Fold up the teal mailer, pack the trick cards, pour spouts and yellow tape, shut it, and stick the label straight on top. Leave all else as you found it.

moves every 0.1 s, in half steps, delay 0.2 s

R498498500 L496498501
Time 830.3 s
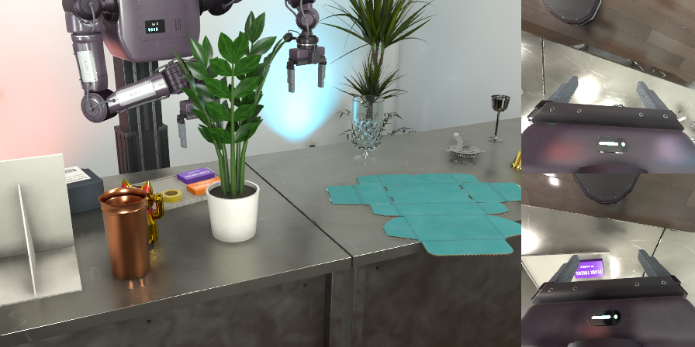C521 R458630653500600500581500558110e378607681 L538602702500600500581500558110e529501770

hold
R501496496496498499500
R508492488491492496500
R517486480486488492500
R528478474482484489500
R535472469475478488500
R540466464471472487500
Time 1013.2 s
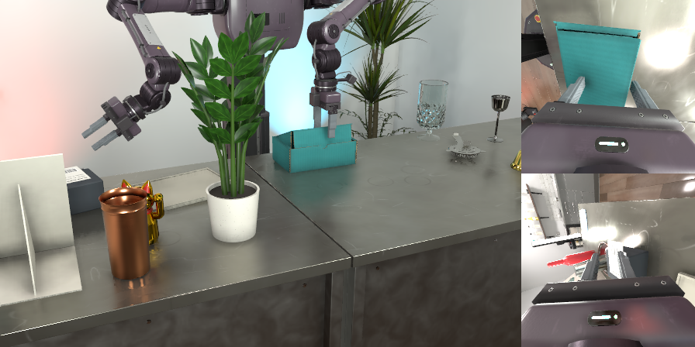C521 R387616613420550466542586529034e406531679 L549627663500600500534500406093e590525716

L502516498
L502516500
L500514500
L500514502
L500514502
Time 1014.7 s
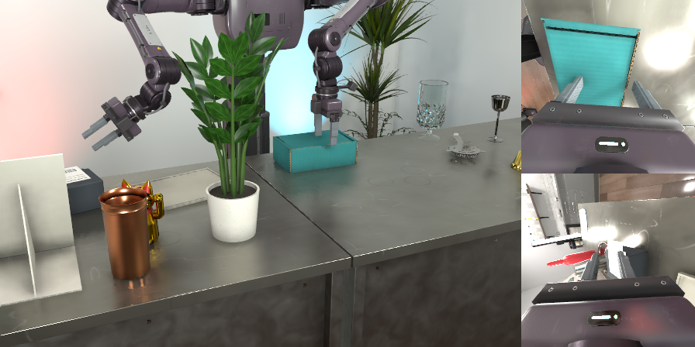C521 R387616613420550466542586529034e406531679 L549630661500600500534500406093e589527715

hold
hold
hold
hold
R492522500e506520497 L501472504498512498500
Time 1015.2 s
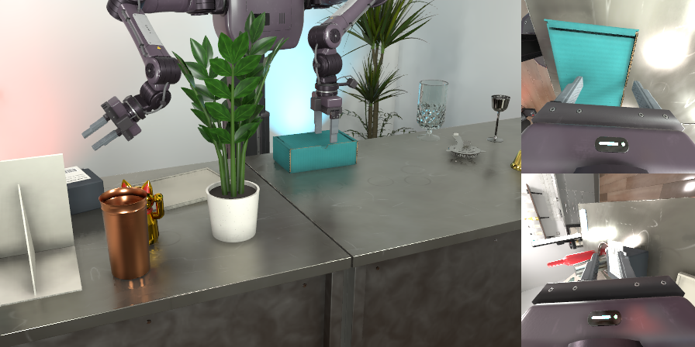C521 R387616613420550466542586529034e406531679 L549629661500600500534500406093e589526715

R481546498500502500500e505538495 L501444506497530494460
R475554499e509538494 L505430515493560487460
R475552497e508538498 L508430531492586481460
R468540494 L516436552492598479500
R464528491 L520448570492602479461
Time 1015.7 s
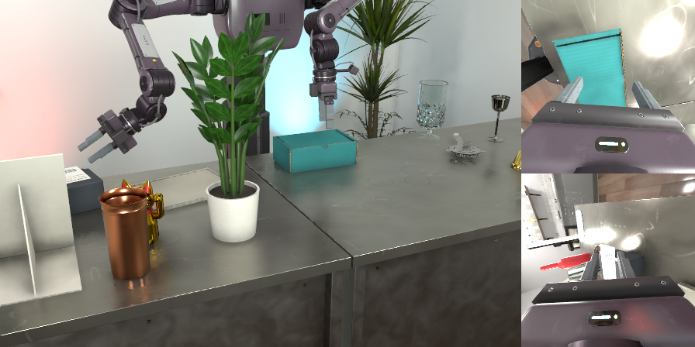C521 R382627612420550467542586529034e406539679 L550615664508599493491494401081e590513718

R470516492e502516502 L523458575490602482500e533436553
R480508494e498514502 L522466573490598482500e531442555
R489492498 L519470568492588481500
R498480500500500498466 L515474556495574485500
R501484504 L508486533496542491500
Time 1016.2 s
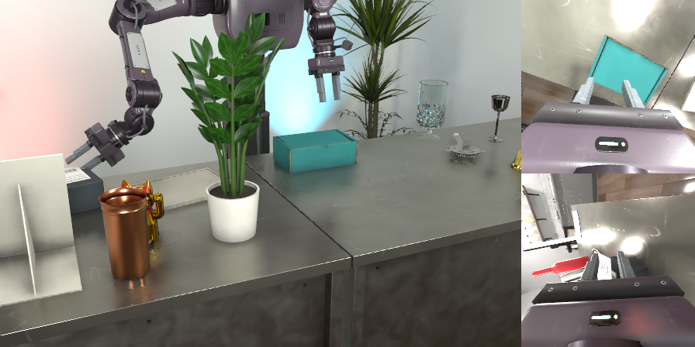C521 R374631609420550467542586529034e405542680 L555604682511596474414497450042e599496733

L502496512500514498500
L500500502
hold
hold
hold
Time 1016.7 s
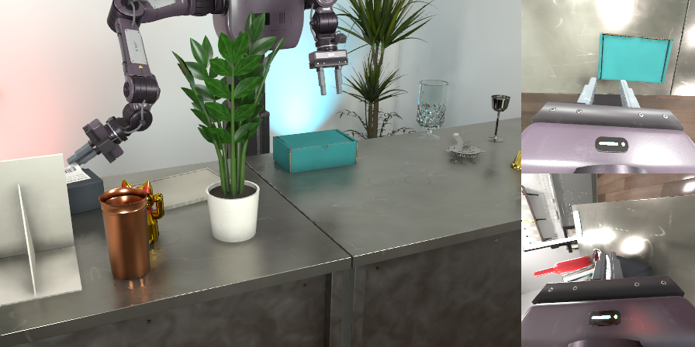C521 R374630609420551467543586529000e404541681 L556602686510595471405500467042e602494737

hold
hold
hold
hold
hold
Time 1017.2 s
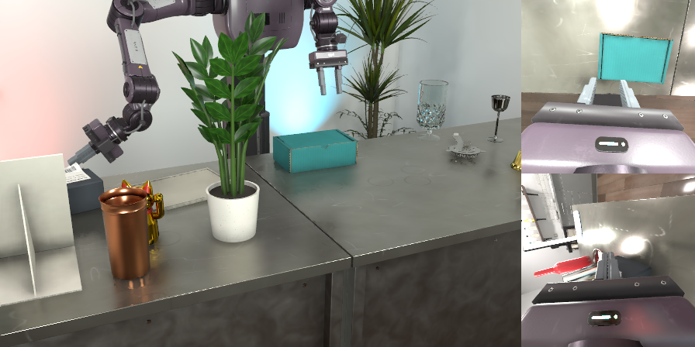C521 R374630609420551467543586529000e404540681 L556602686510595471406500467042e602494738

L503498504
hold
L503500504
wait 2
R503478504
R503458504
R503444504
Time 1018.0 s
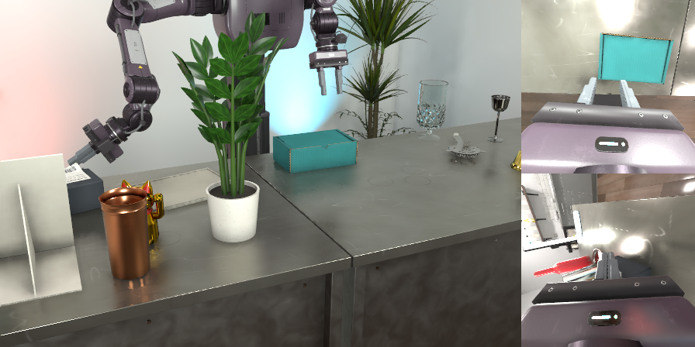C521 R374629609420551467543586529000e403540682 L556602686510595471406500467042e603494738

R505436503
R518432501
R536432499
R562448496500488500500
R586466493500470500500
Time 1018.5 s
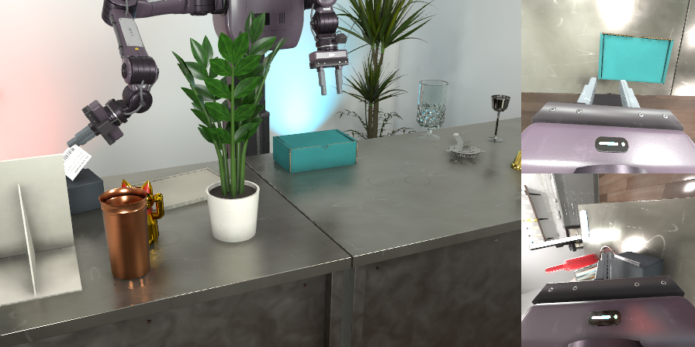C521 R377613609421551467543586529000e399535685 L556602687510595471406500467042e603494738

R601482495502456498500e483486518
R609490493505448493500
R615494494510442488500
R621494493516436487500
R628492489518434486500
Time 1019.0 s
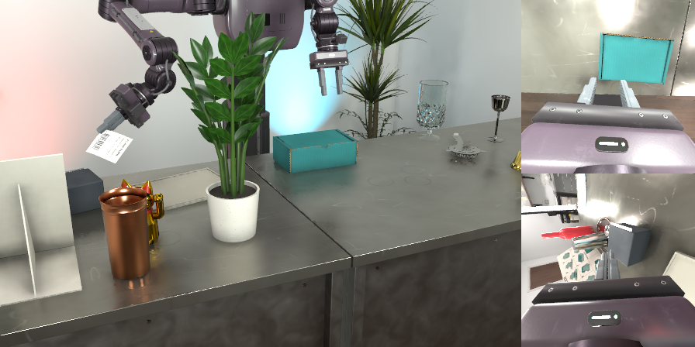C521 R403607607440555443533583546000e392532693 L556602686510595471406500467042e602494738

R634492488520432488500
R638492487523428492500
R639492489521428494500e513486481
R640492489516428497500
R641492493512426498500
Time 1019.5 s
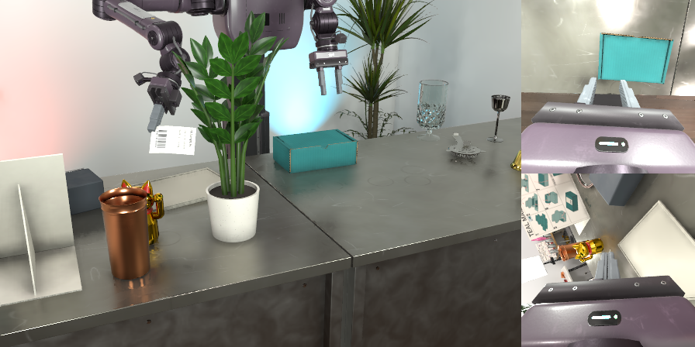C521 R439606604488572432501569573000e390531696 L556602686510595471406500467042e602494738

R640496508504426499500
R637496522495426497500
R631500546490428492500e513500485
R622502564486428489500e507500493
R616502573483428485500
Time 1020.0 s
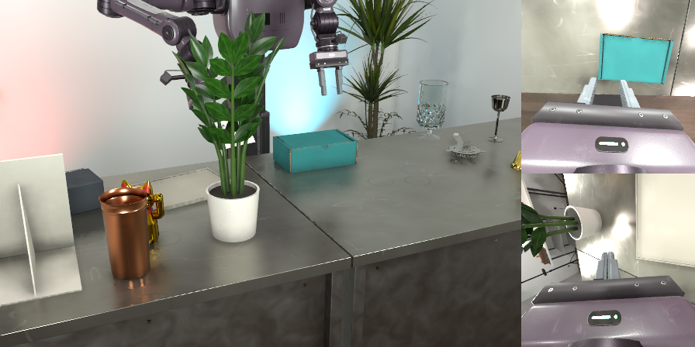C521 R476605606533575442454566559000e395529689 L556602686510595471406500467042e602494738

R613504578484430481500
R608506575488434478500
R604506574490434478500
R599504570494436481500e550506456
R595504567497440484500e563504447
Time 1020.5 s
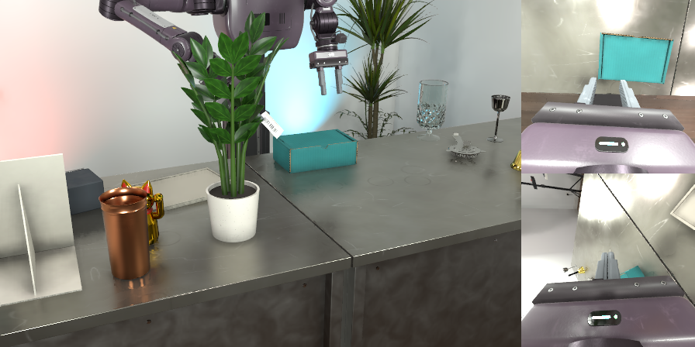C521 R507606625574560469441580514000e400532685 L556602686510595471406500467042e602494738

R590504564498444490500e571504446
R583504561499452494500e574504449
R576502555499470496500
R569502552
R562500547500498500500
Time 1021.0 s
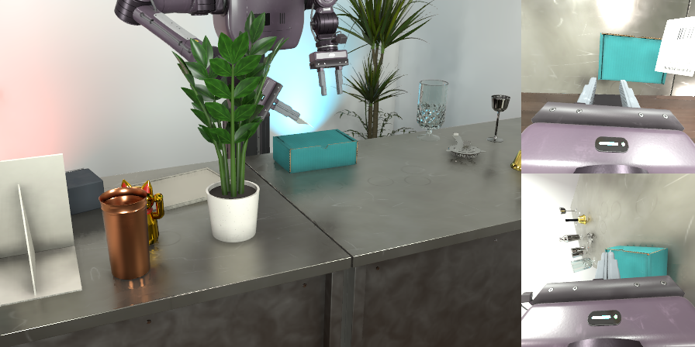C521 R532607642586551510451586484000e417533673 L556602686510595471406500467042e602494738

R553500541
R545500532
R536502526
R520500517
R505498507
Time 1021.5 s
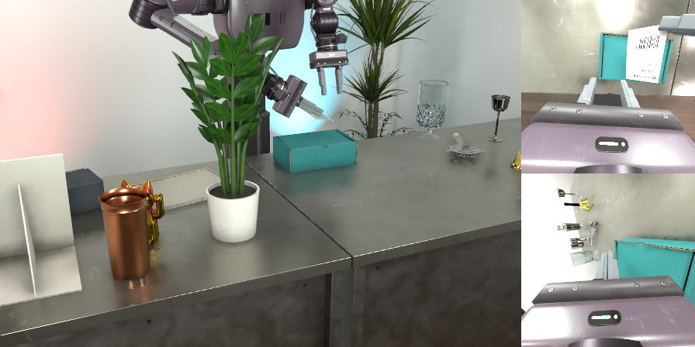C521 R547608653585551512452586483000e425535669 L556602686510595471406500467042e602494738

hold
hold
hold
hold
hold
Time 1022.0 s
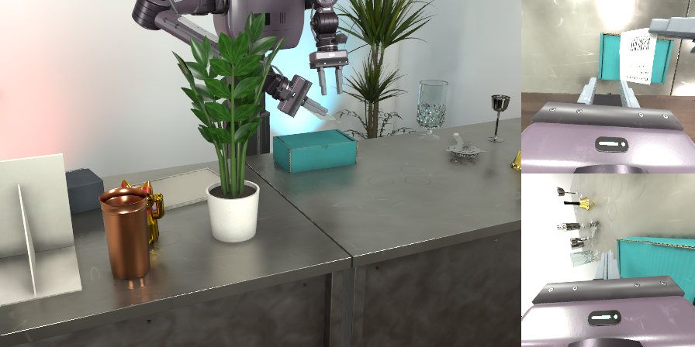C521 R548608654585551512452586483000e425536669 L556602686510595471406500467042e602494738

hold
R498520500 L486506491
R496542499 L469514477
R494552499e521522494 L459520469
R496548499 L454526464
R498536500 L459538469e454524452
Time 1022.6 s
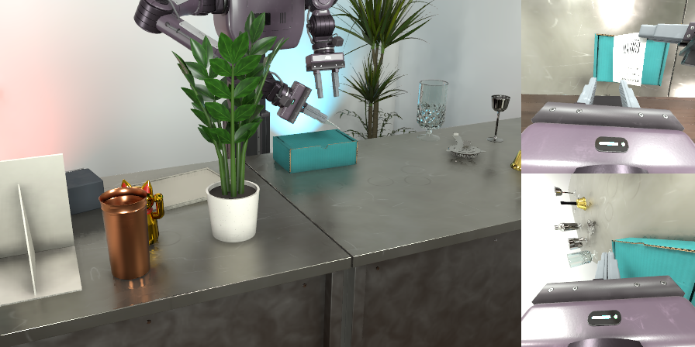C521 R548616654585551512452586483000e427539668 L551605682510595471406500467042e597496731

R498524502500500500500 L469546477
R499516506 L484548491
R501512504 L496544501
R503506504 L503526504
hold
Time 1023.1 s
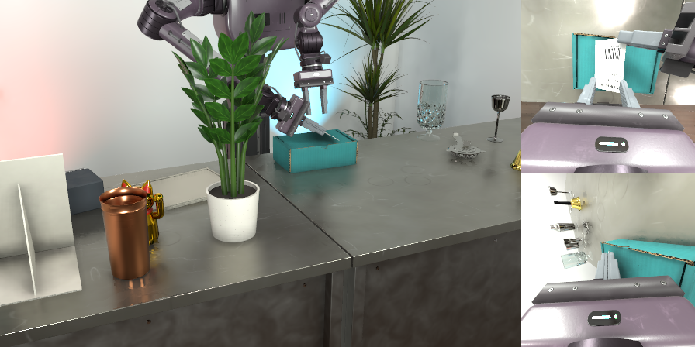C521 R547623653586550512452586483000e429542668 L544618676510595472406500467042e589504721

hold
hold
hold
hold
R500500502500500500518
hold
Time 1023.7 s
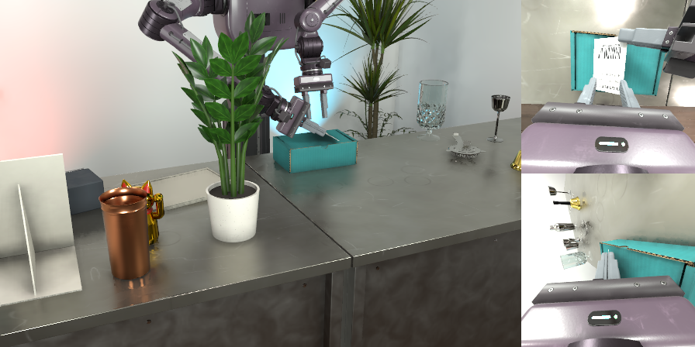C521 R547623653586550512452586483000e430543668 L544619676510595471406500467042e589505721

hold
R501498504
hold
hold
R500498502500500500518
